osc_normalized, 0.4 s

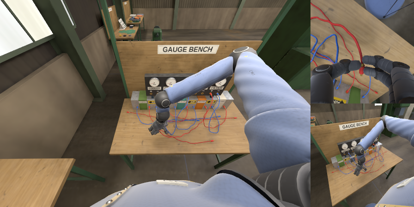R 528 -91 154, 18 7 -98, -35 94 0, 3, tips 0 -14 158, 15 9 158, -15 14 160. Base. Camera 136 -17 890, 67 -9 -74, -14 -99 0

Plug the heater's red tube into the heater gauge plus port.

[-0.347, -0.354, 0.131, 0.013, 0.002, -0.260, 1.00, 0.000, 0.000, 0.000, 0.000, 0.000, 0.000, 0.000, 0.000, 0.000, 0.000, 0.000, 0.000]
